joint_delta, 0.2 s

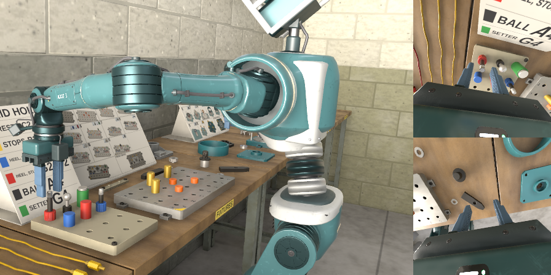R joints 94 84 -88 128 -86 95 -135, 331 -340 166, 0 0 -100, 0 -100 0, 50. L joints 103 71 -113 90 94 -78 18, 454 446 98, 0 0 -100, 0 -100 0, 38. Torso joints 431. Base. Camera -266 1133 431, 42 -89 -20, -90 -44 6

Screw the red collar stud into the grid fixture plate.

L458492493491491547501500
